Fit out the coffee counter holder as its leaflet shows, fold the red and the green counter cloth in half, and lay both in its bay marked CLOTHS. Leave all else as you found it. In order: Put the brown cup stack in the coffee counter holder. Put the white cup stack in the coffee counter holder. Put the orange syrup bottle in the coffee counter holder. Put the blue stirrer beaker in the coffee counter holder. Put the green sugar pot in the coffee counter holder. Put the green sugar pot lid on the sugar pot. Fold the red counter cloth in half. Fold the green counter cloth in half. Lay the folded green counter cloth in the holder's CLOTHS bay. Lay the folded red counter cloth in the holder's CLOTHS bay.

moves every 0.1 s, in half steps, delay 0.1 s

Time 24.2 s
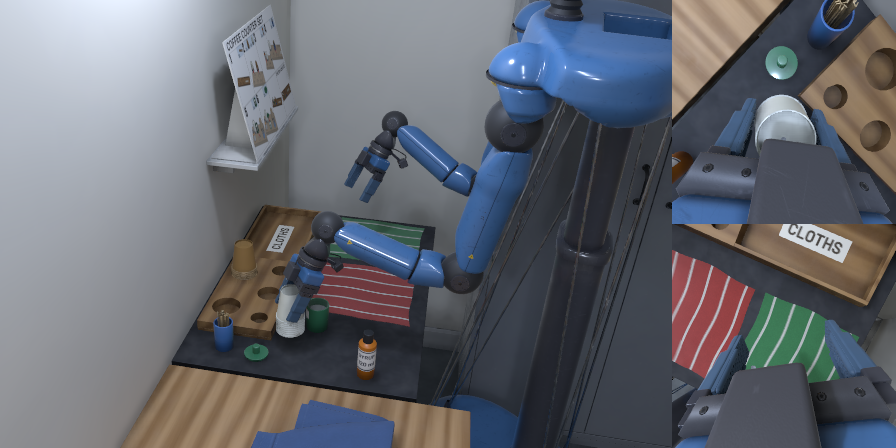C530 R526733711456588481459500591094e616713685 L479751587461590483461500592065e579714578

L411498556500518502500
L415498563500518500500
L418498566500518500500
L422500567502516501500
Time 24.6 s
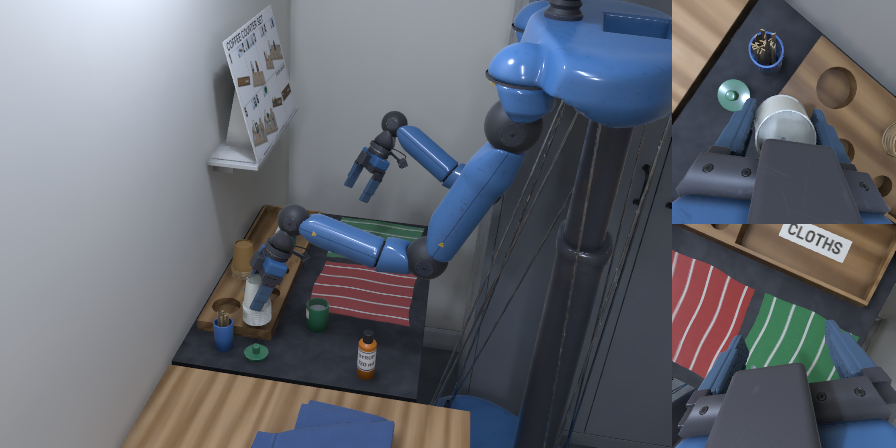C530 R526733711456588481459500591094e616713685 L459751598459590488474501596065e560707584

L426502565502516501500
L439504553500514500500
L459506540500510500500
L479510524
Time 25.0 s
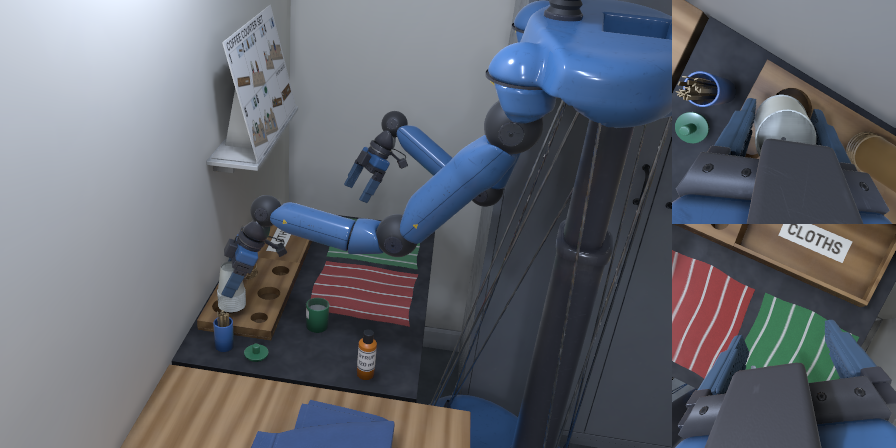C530 R526733711456588481459500591094e616713685 L442752611458590493485500599065e544697591

L494512508500502502500
L500508502
hold
hold
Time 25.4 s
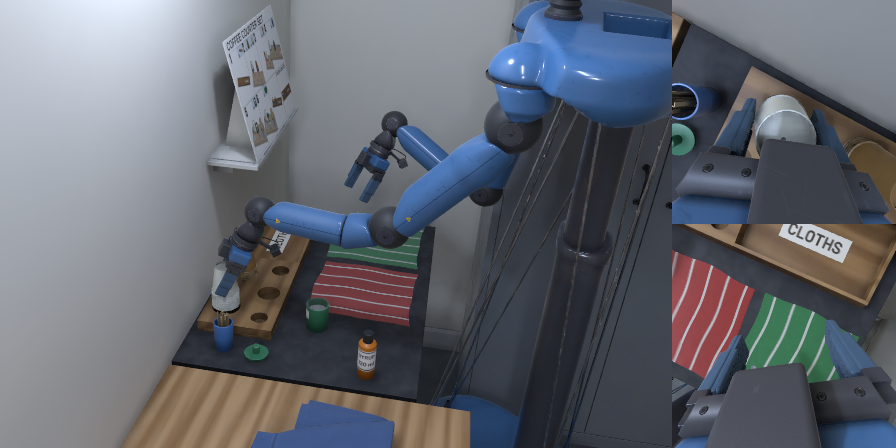C530 R526733711456588481459500591094e616713685 L439754614457590495488500599065e541695593

hold
L502502500
L501504498
L501508498
L501510498
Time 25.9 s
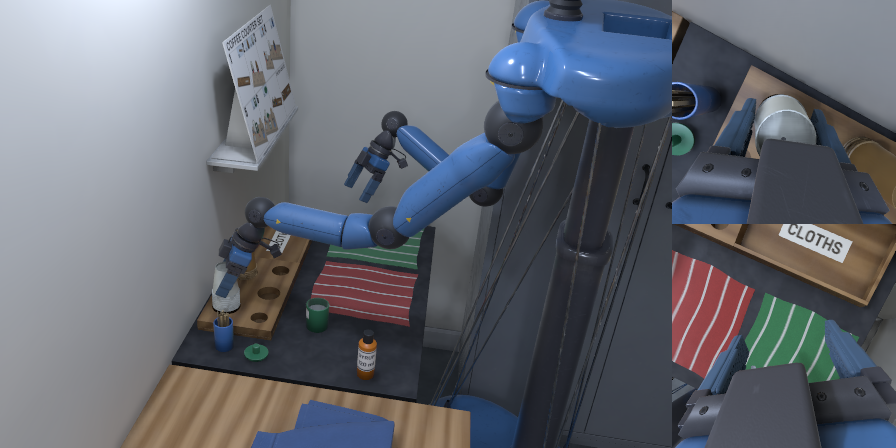C530 R526733711456588481459500591094e616713685 L440755614457590494487500599065e541695592

L502510500
L500510500
L500510500
L500510500
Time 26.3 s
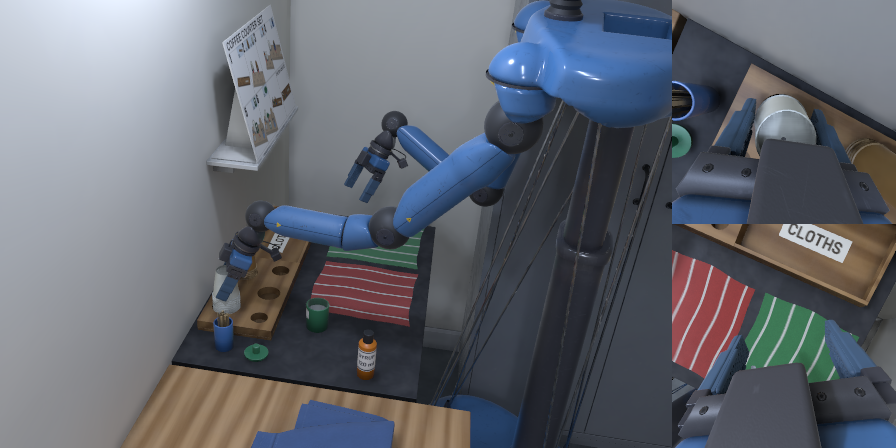C530 R526733711456588481459500591094e616713685 L440757614457590494487500599065e541695592

L500510500
L502510500
L502508500
L500510500
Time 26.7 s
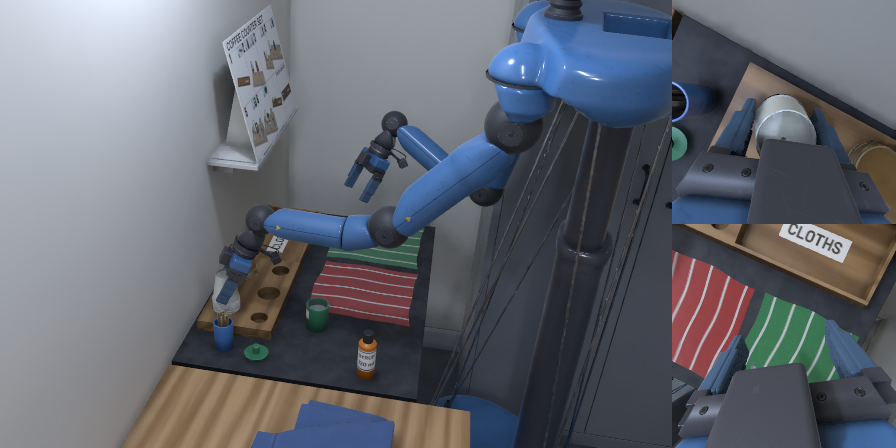C530 R526733711456588481459500591094e616713685 L440760614457590494487500599065e540695593

L500510500
hold
hold
L500502500502500500521
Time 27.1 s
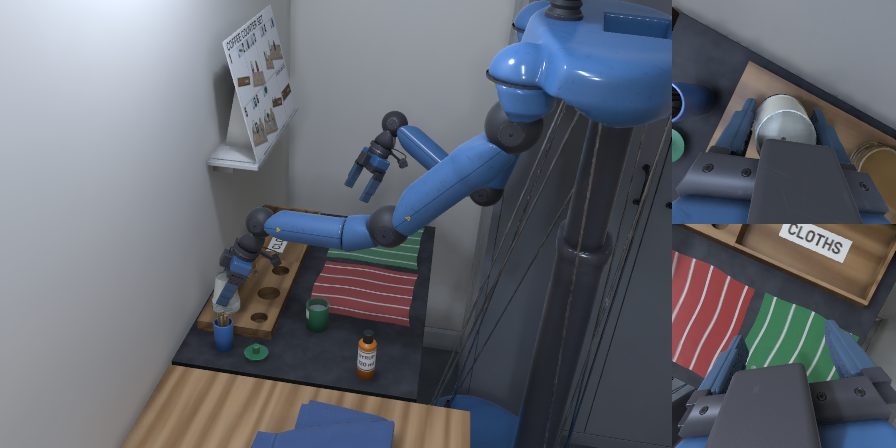C530 R526733711456588481459500591094e616713685 L440761614457590494487500599065e540694593

hold
L500500500
hold
hold
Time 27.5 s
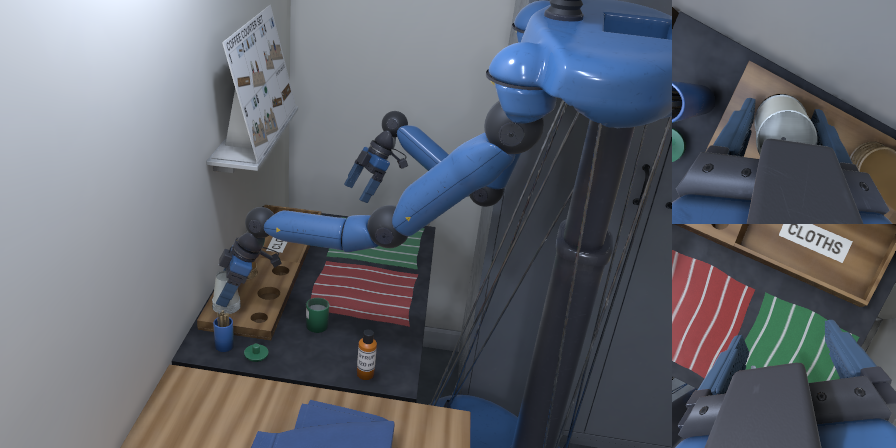C530 R526733711456588481459500591094e616713685 L440761614457590495487500599075e540694593

hold
hold
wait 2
L513492501
L526482504
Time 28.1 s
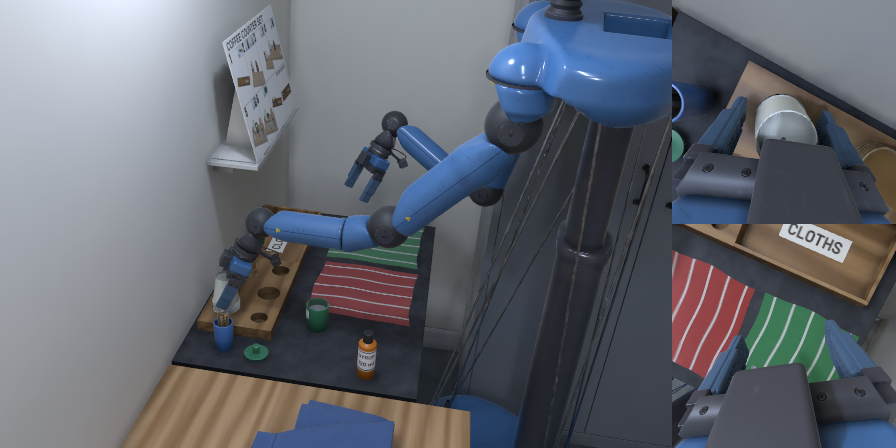C530 R526733711456588481459500591094e616713685 L440761614457590495487499599086e540694592

L547466506
L568452507500500500489
L585448503498498500500
L594450495498494500500
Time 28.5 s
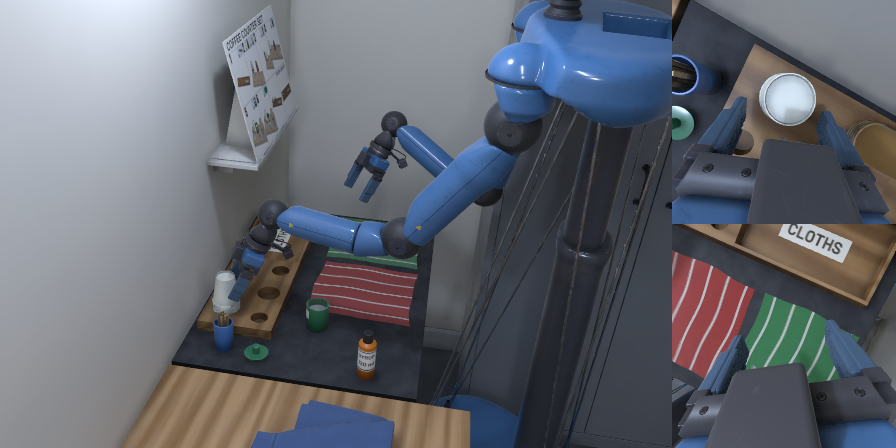C530 R526734711456588481459500591094e616713685 L449754615457590495487499599086e550702591

L595466476499486502500
L596482457497478505500
L598490446495474505500
L597492442495474505500
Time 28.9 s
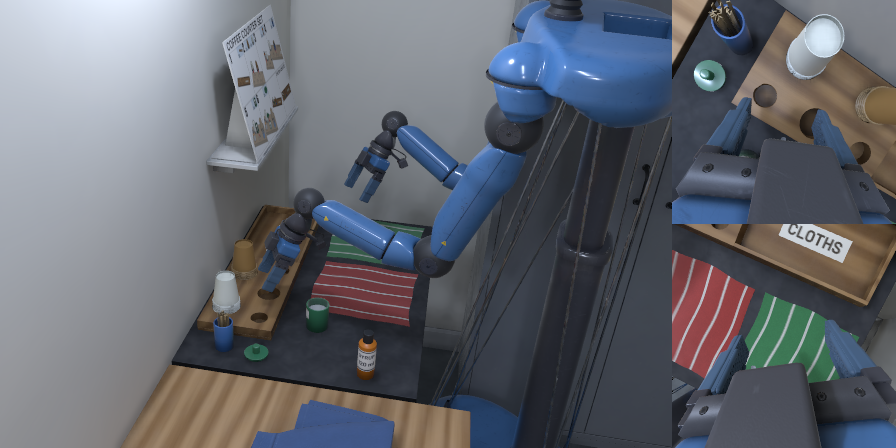C530 R526733711456588480459500591094e616713685 L470746610455589490478500597075e569711586

L596494440495472505500
L596494440495472505500
L595492443495472505500
L597492442495472505500
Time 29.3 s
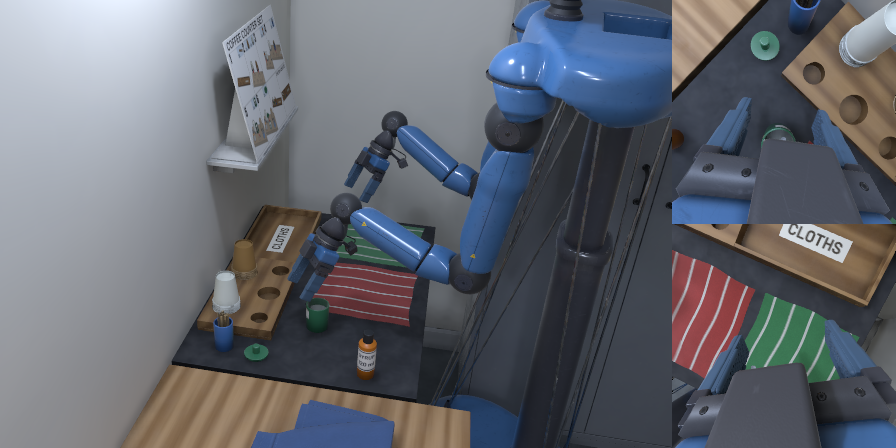C530 R526733711456588481459500591094e616713685 L492744597454586478458501591075e588715578

L597494442495472505500
L597494442495474505500
L599492442495474505500
L597492442496472507500
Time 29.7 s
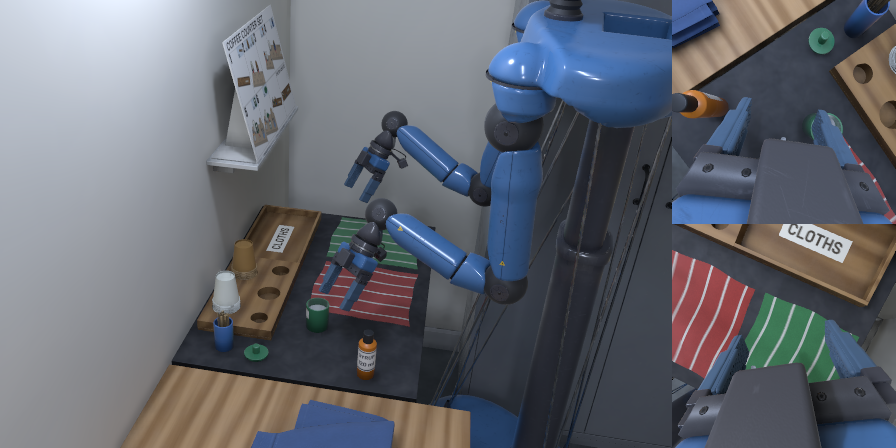C530 R526733711456588481459500591094e616713685 L513742585456583466441502580075e607714568

L591494446498474507500
L579494453497478505500
L557494465497484503500
L536498478498490500500
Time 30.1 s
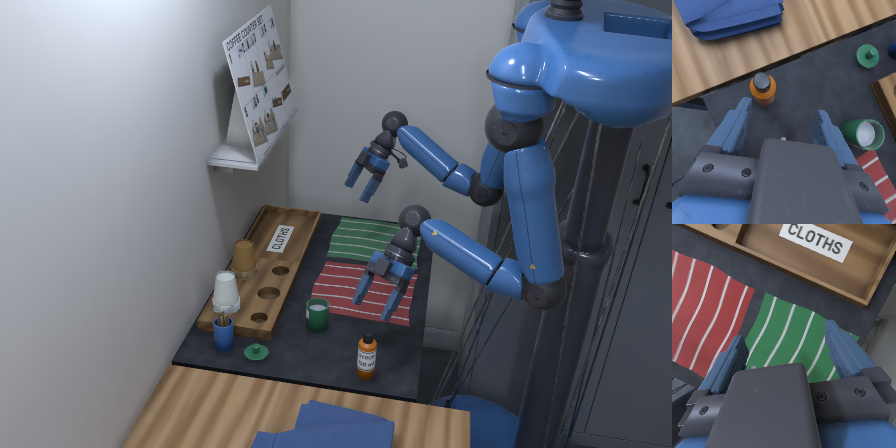C530 R526733711456588481459500591094e616713685 L533741573459580456426500568075e623709557

L516500490
hold
hold
hold
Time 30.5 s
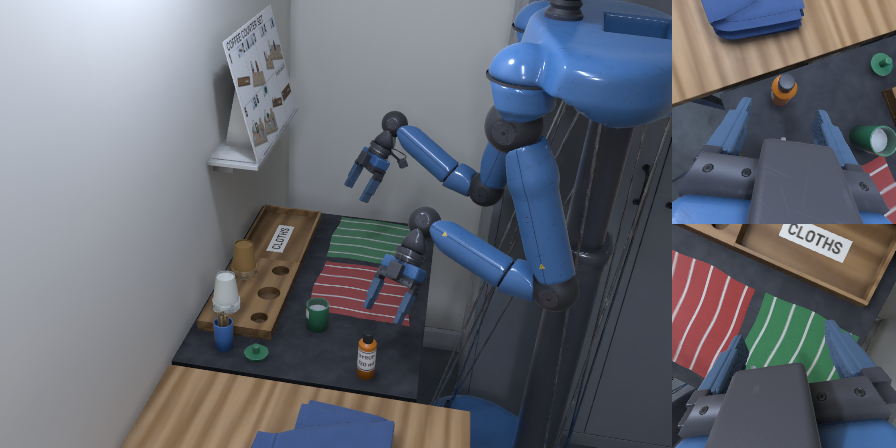C530 R526733711456588481459500591094e616713685 L538740570461580454424500564075e627707554

L497510495
L491522488
L484538477498498500500
L476552469
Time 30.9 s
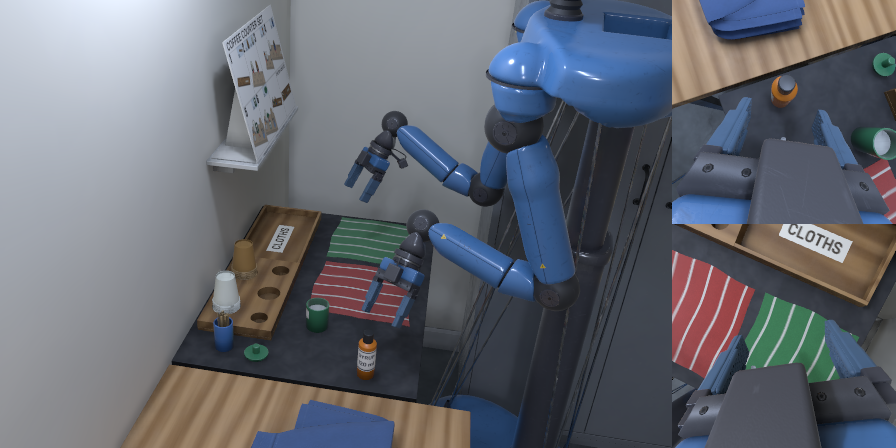C530 R526733711456588481459500591094e616713685 L537743569461580454424500565075e628707556

L471558466
L473556468
L478546472
L482534480500500502462
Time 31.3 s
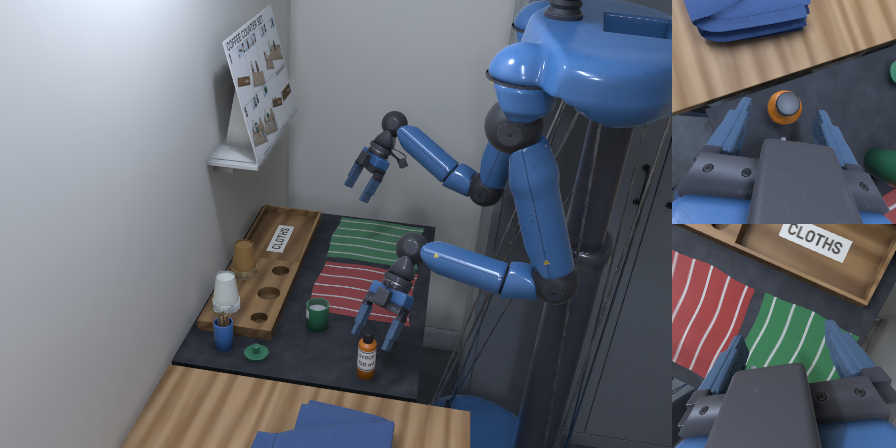C530 R526733711456588481459500591094e616713685 L531755562462579453423501564075e629708563

L488522486
L494514491
L494510493
L494510493
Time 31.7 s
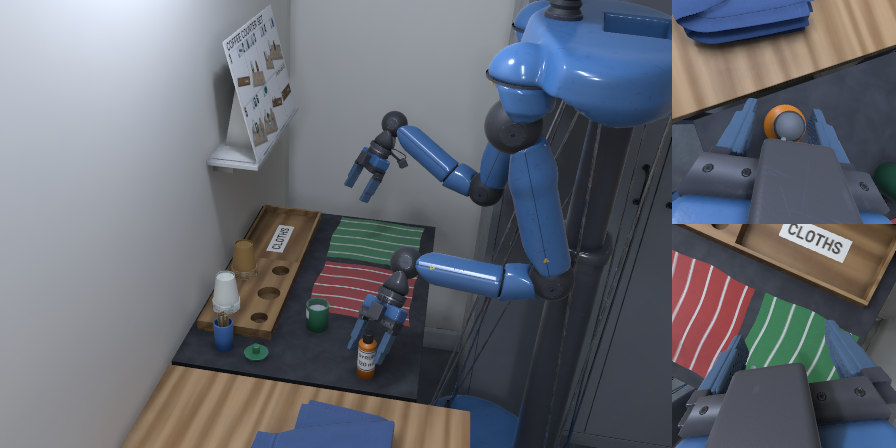C530 R526733711456588481459500591094e616713685 L528761558461579453423500564056e628708566

hold
L500508498
L500508498501500498494
hold
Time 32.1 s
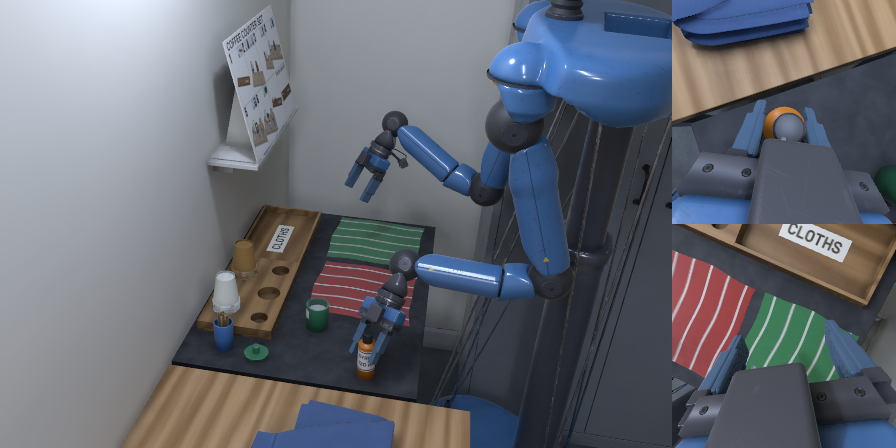C530 R527733711456588480459500591094e616713685 L527761557461579453423500564043e628709567

hold
hold
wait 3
L500494498500502500500
L498480499500506500500
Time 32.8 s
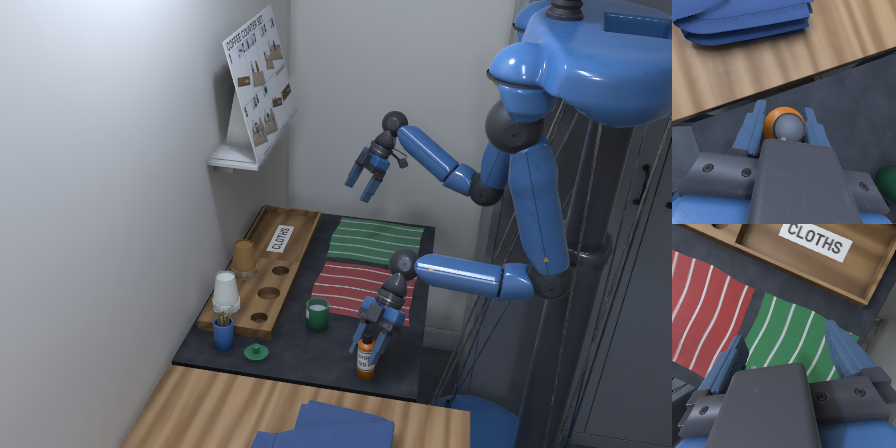C530 R527733711456588481459500591094e616713685 L527761557461579453423500564043e628709567

L493462504500508500500
L485456512500512500500
L460460529500520500500
L433470546500526500500
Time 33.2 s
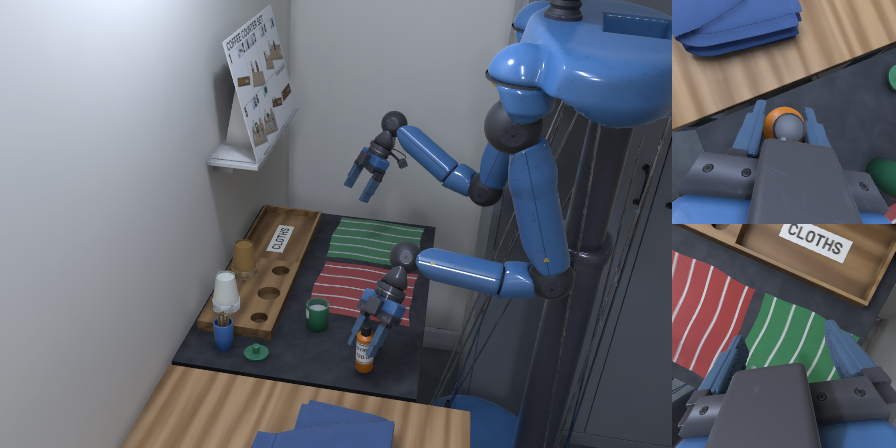C530 R526733710456588481459500591094e616713685 L525755558458579456427500569043e628709567

L415480557500530500500
L406488561502534500500
L405492564502536500500
L407494565500534500500
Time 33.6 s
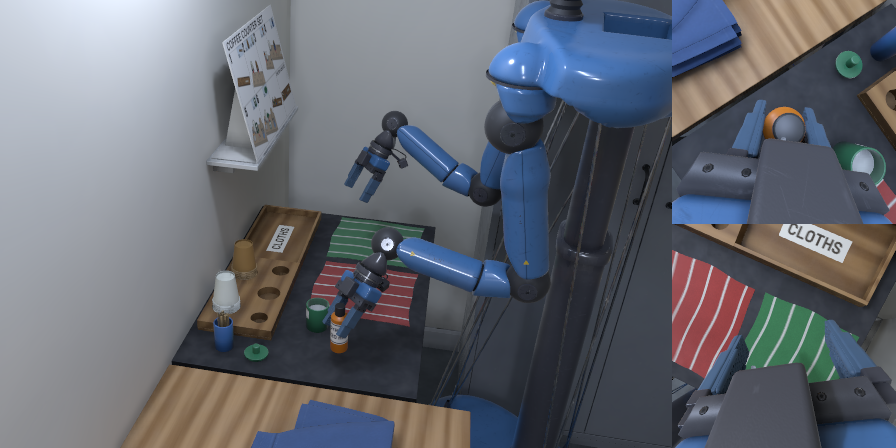C530 R526733711456588481459500591094e616713685 L508750570450580466445500583043e614713570

L409496565500534500500
L409498565500534500500
L409498565502534500500
L409500565502534500500
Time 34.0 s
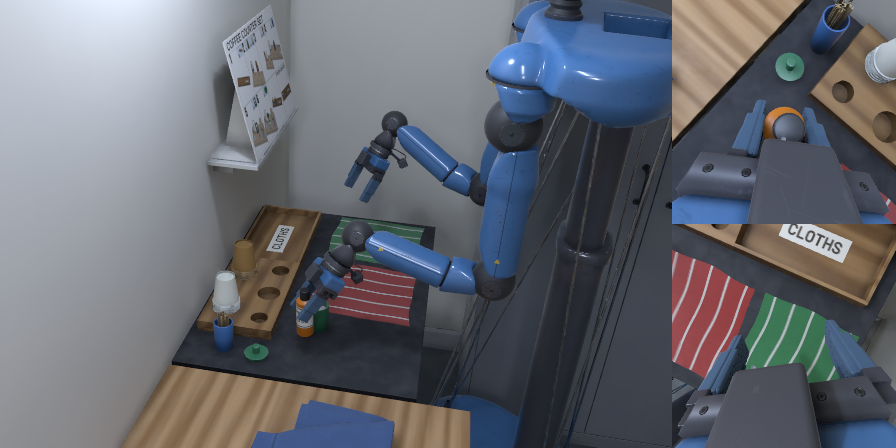C530 R526733711456588481459500591094e616713685 L487750584443580480468501595043e597715574

L411500562500534502500
L416500559500532502500
L432502548502526500500
L451504535502518500500
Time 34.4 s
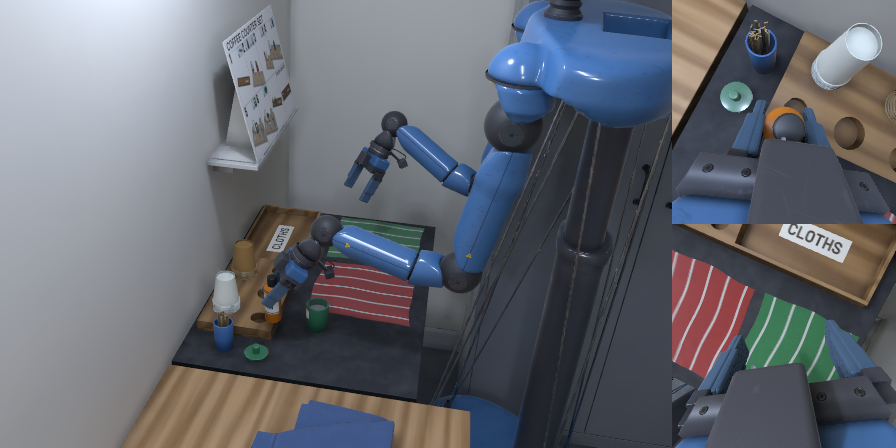C530 R526733711456588481459500591094e616713685 L467750598440580496493500600043e579714579

L474508519500510500500
L493512506500506500500
hold
hold
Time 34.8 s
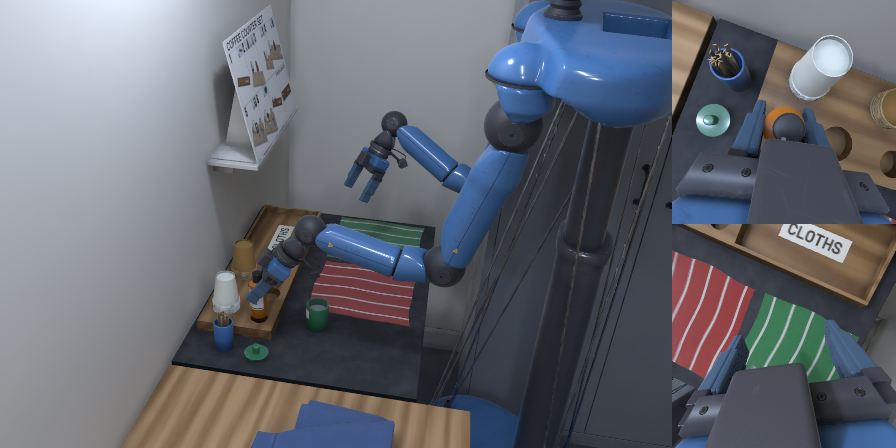C530 R526734711456588481459500591094e616713685 L460752603440580502503500600043e572712581

hold
hold
L500500502
L502504500
L502506500
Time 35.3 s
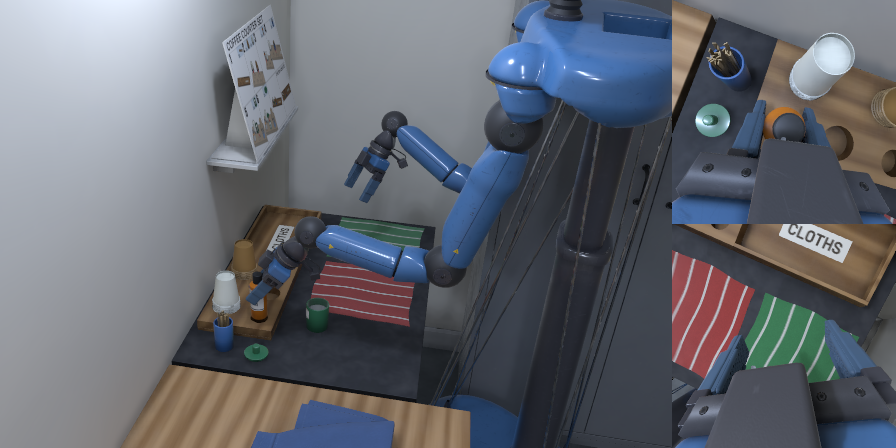C530 R526733711456588481459500591094e616713685 L460752603440580502503500600043e572712581

L502508500
L502508500
L502510500
L502510500
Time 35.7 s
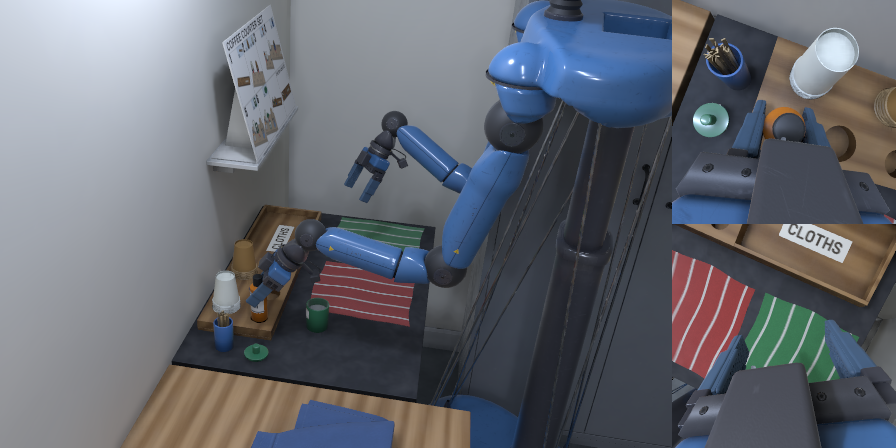C530 R526733711456588481459500591094e616713685 L460754603440580502503500600043e573712581

L500510500
L500510500
L502508500
L502508500
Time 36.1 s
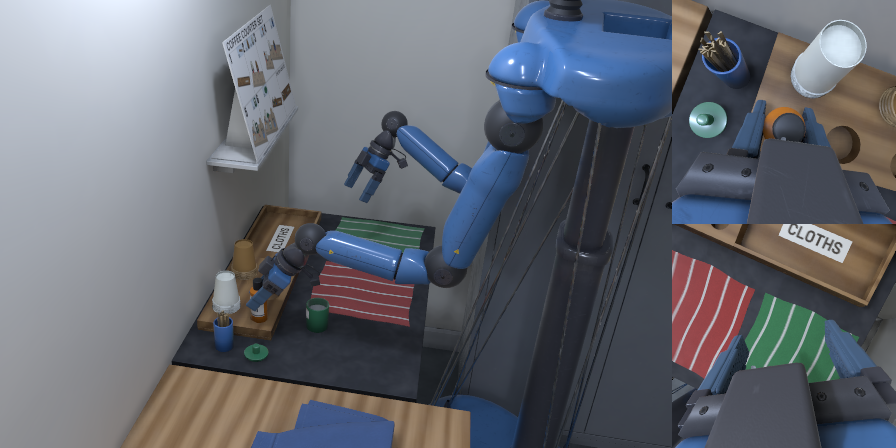C530 R526733711456588481459500591094e616713685 L460757603440580502503500600043e573712581

L500510500
L500510500
L502506500
L502504500
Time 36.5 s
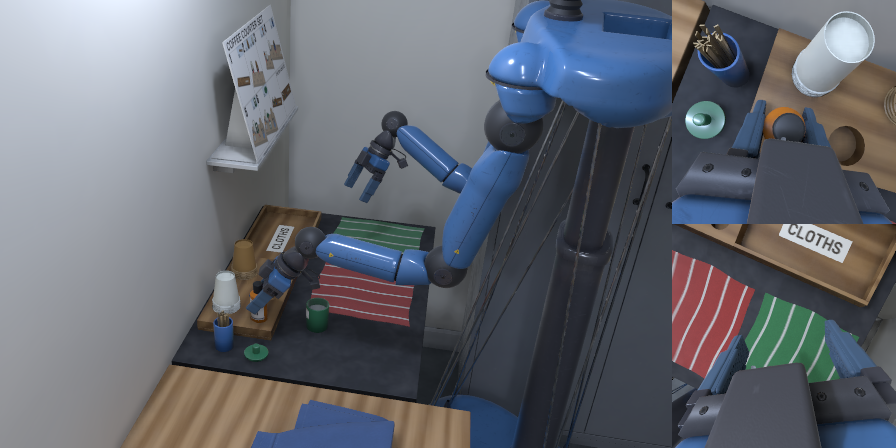C530 R526733711456588481459500591094e616713685 L460759603440580502503500600043e573712581

hold
hold
L500504500500500498521
hold
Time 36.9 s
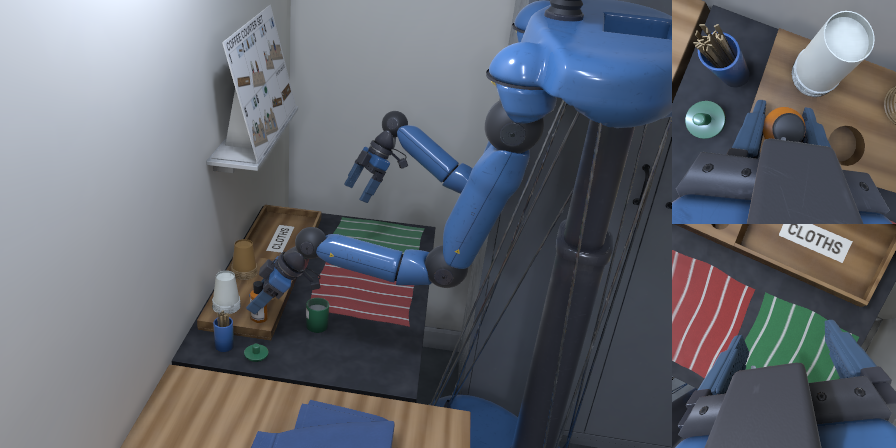C530 R526733711456588481459500591094e616713685 L460759603440580502503500600043e573712581

hold
hold
hold
L500498500
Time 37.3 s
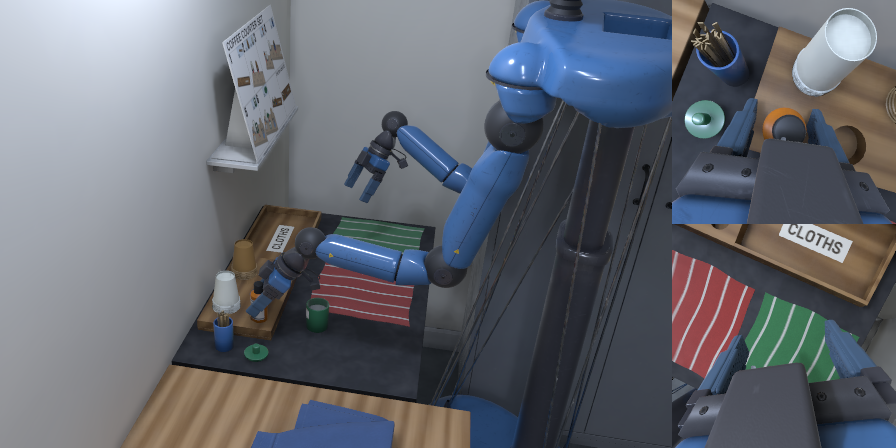C530 R526733711456588481459500591094e616713685 L460760603440580502503500600064e573712581

hold
hold
hold
L500498500
L500488500
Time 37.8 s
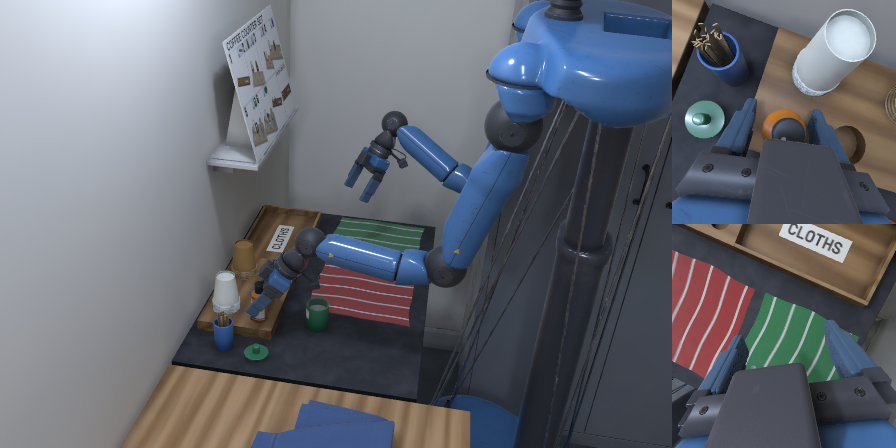C530 R526733711456588481459500591094e616713685 L460760603440580502503500600064e573712581

L500472500
L502446500
L500424498500498500514
L495422489501496498500
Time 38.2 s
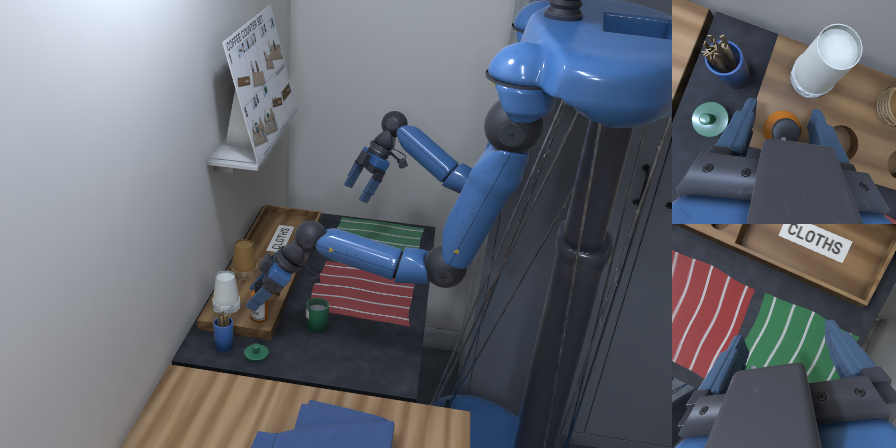C530 R526733711456588481459500591094e616713685 L461753603440580502503500600064e573712581

L490432478502492491500
L481454459502484483500
L475480442503476479500
L471498437502474477500
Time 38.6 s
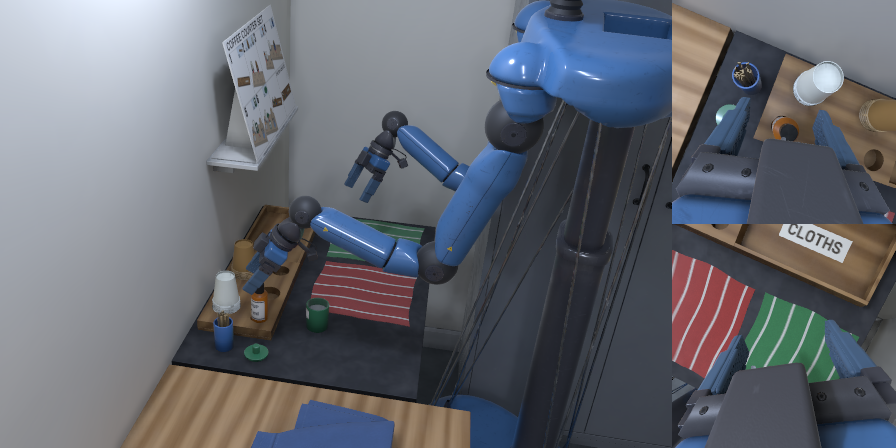C530 R526733711456588481459500591094e616713685 L458739598445584499496499600078e566710581

L471510441502476475500
L472524454503480479500
L477538469502484485500
L483538484500490492500
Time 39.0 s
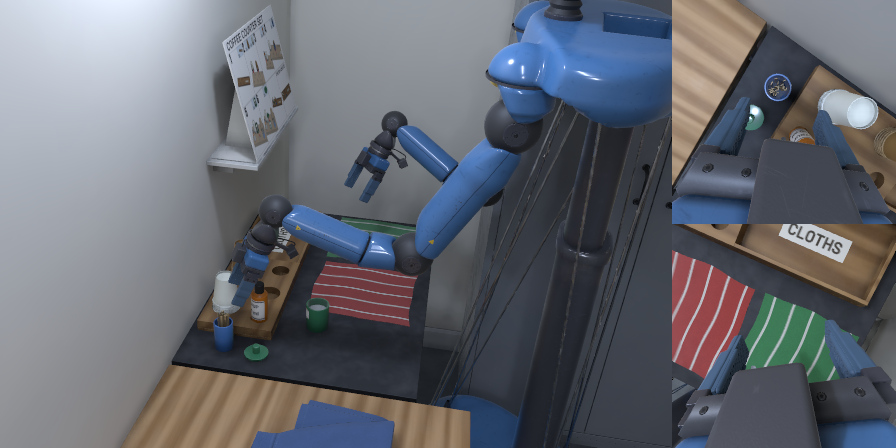C530 R526733711456588481459500591094e616713685 L452741586462592492478499597078e552704580

L490528492499494496500
L496514499
hold
hold
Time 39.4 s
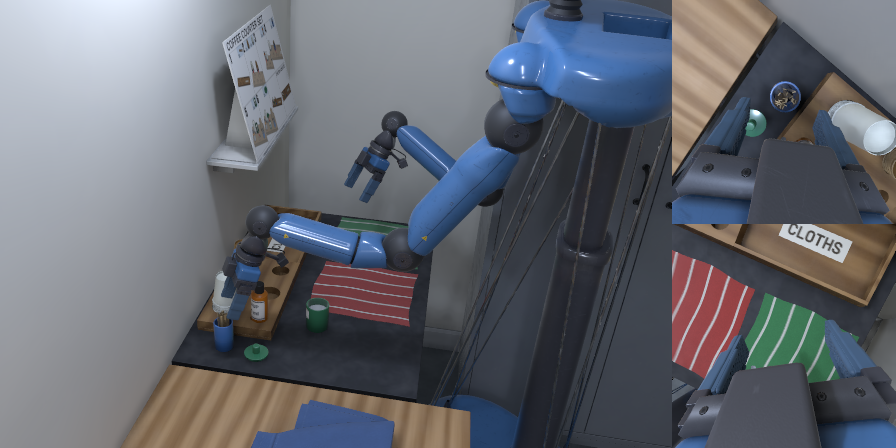C530 R526733711456588481459500591094e616713685 L449748583467594490472500596078e548702580

hold
L498510499
L493524498
L487544497502502500500
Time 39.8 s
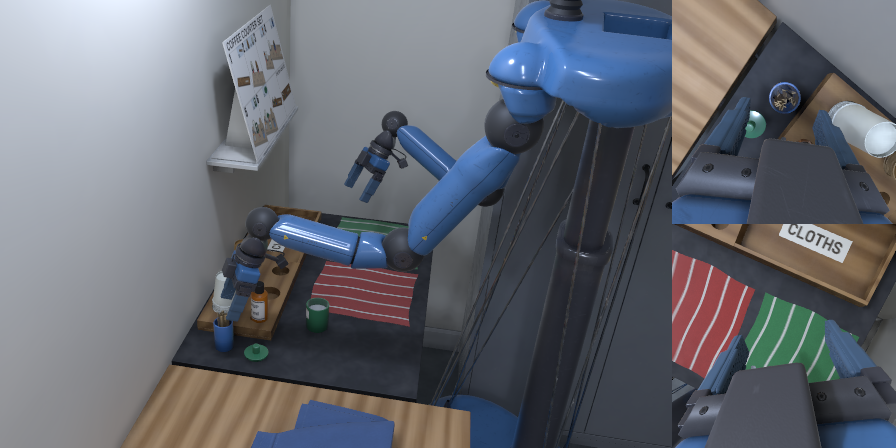C530 R526733711456588481459500591094e616713685 L449749583467594490472500596078e548702580

L481558497
L480558495
L482550494500500500464
L489534497
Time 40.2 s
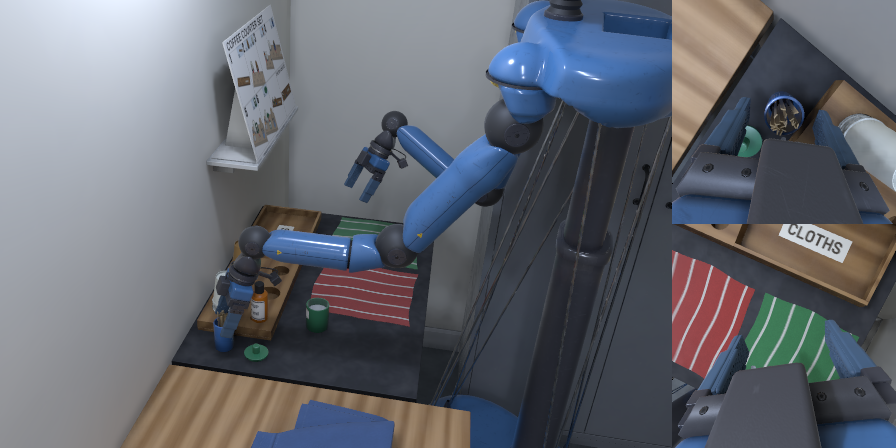C530 R526733711456588481459500591094e616713685 L445761582467594491473499596078e544699580

L493522498
L496514499
L496510499
L500508498
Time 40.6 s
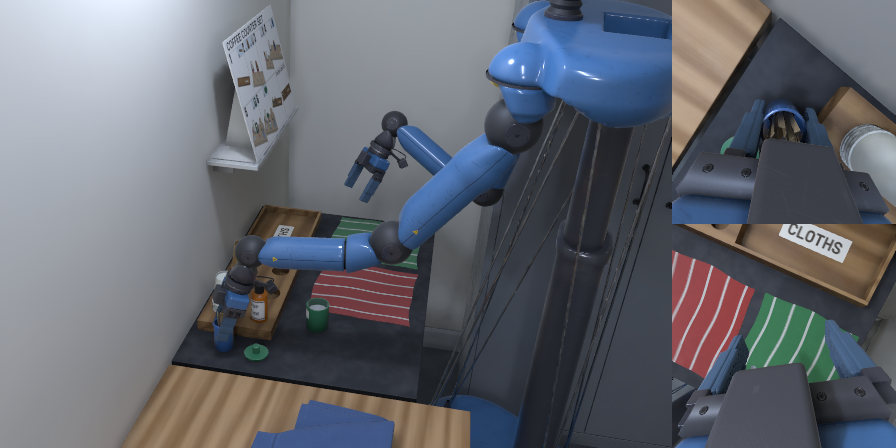C530 R526733711456588481459500591094e616713685 L443766582467594491473499596046e541697580

hold
hold
L500494500500500498492
L500476500
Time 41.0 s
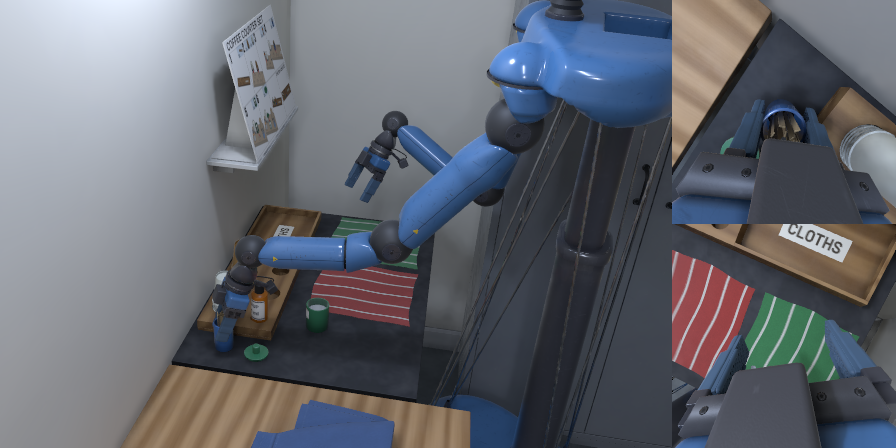C530 R527733711456588481459500591094e616713685 L443766582467594491473500596046e541697580

L498442499
L500416500500502500500
L503398505
L506394515500502500500
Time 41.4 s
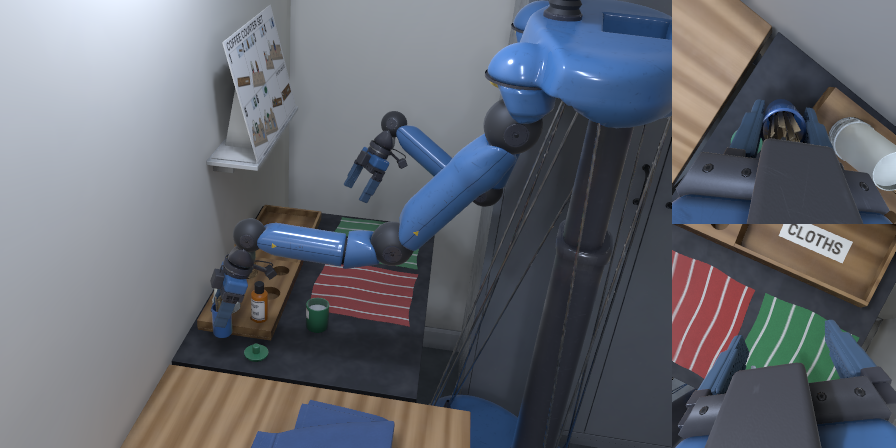C530 R526733710456588481459500591094e616713685 L442752582467594491474500597046e542698580

L514402538500504500500
L522416560500504498500
L529440581500504498500
L535460596500504500500
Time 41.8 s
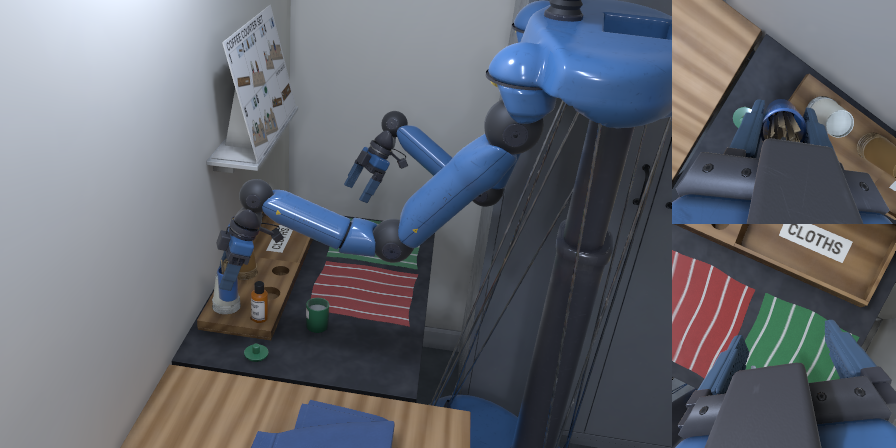C530 R526733710456588481459500591094e616713685 L446732592467594492477500597046e542697583

L540478601500504500500
L540492601500506500500
L538506602500506500500
L538518602500504500500
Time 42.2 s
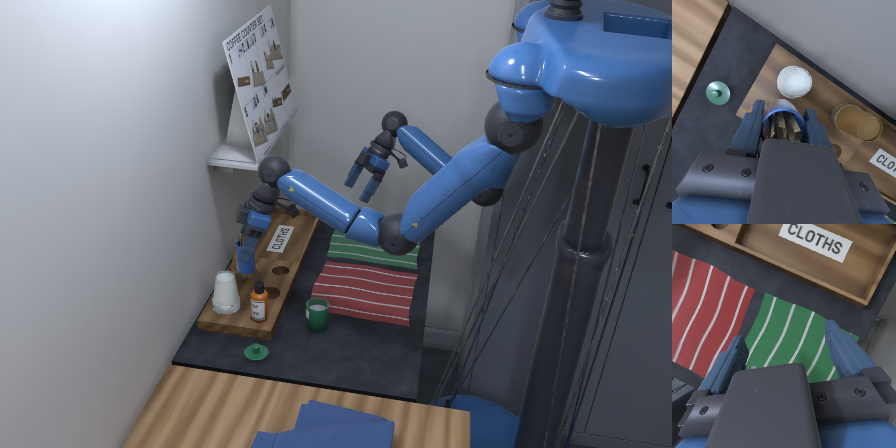C530 R526733711456588481459500591094e616713685 L455728614466594493480500598046e545698591

L538530600502504500500
L537538596502504500500
L536546592500504498500
L536552590500506500500
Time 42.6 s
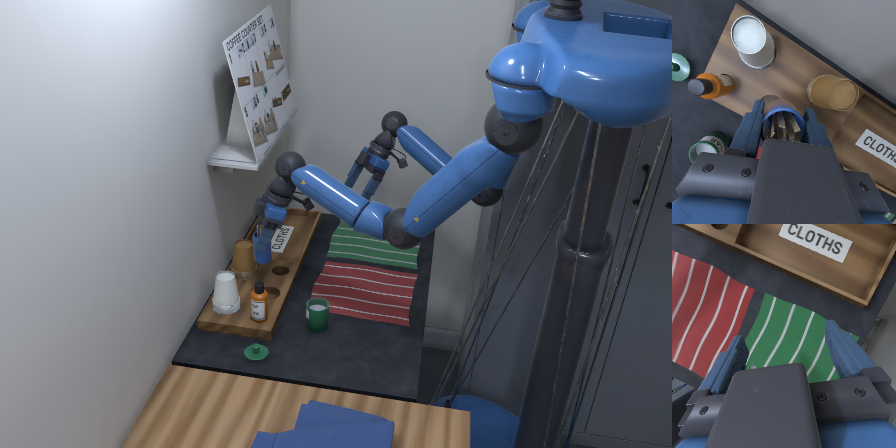C530 R526733711456588481459500591094e616713685 L463736636467594494483500599046e550699599

L534554584
L533556578502504500500
L524552560502504500500
L516548539500504500500
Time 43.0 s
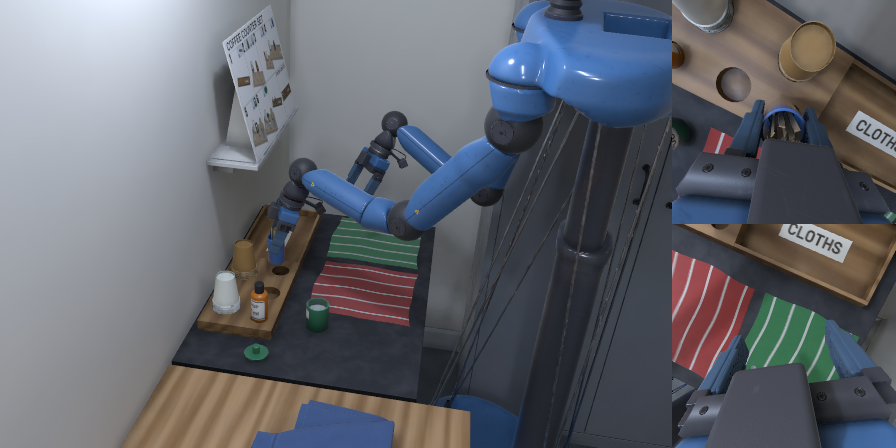C530 R526733711456588481459500591094e616713685 L470749654467594495486500599046e553698607

L509540518
L503528505
L500514500
hold
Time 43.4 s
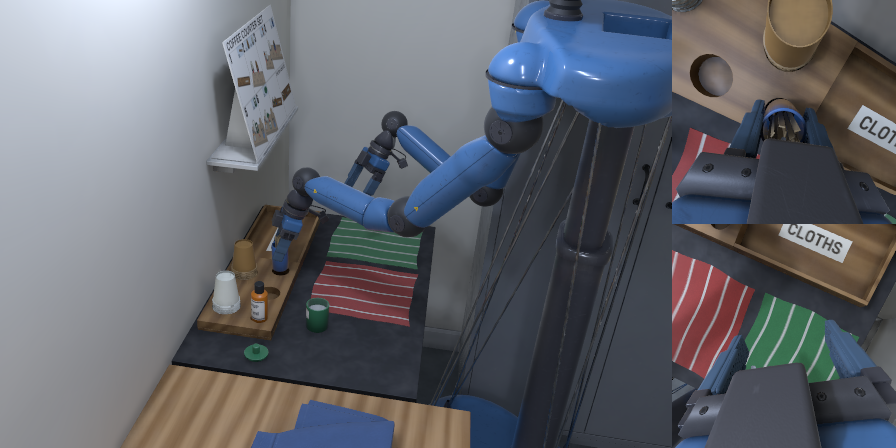C530 R526733711456588481459500591094e616713685 L472757658467594495487501599046e553697610

hold
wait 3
L501500498
L503504495
L505508495
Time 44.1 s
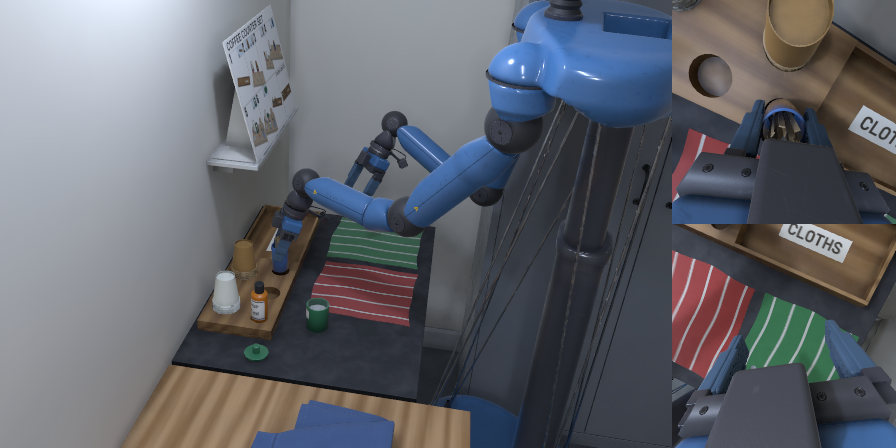C530 R526733711456588481459500591094e616713685 L472757658467594495487500599046e553697610

L503510497
L502510500
L500510502
L500510502
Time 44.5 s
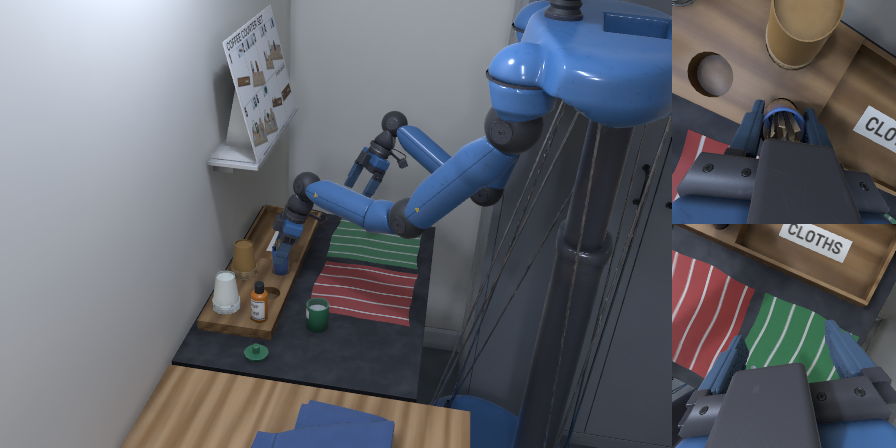C530 R526733711456588481459500591094e616713685 L472759657467594495487501599046e553697609

L500510500
L500508500
L500508500
L502510500
